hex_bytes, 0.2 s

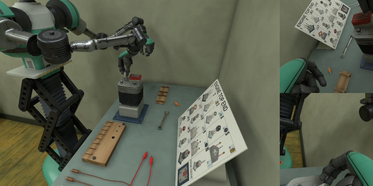R -81 327 798, 0 100 0, -60 0 80, 17, tips 15 31 124, 24 63 125, 6 62 125, -10 41 66, -21 39 59. L 31 305 1020, 0 100 2, -56 -2 83, 10, tips 18 -29 106, 18 -64 108, 7 -44 74, -10 -40 66, -21 -39 59. Base. Camera 582, -1 49 87, 100 1 0

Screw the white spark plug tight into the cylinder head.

800800800800800800D43800800800800800800800800800800800800800800800800800800800800800E55800800800800800800800800800800800800800800800800800800
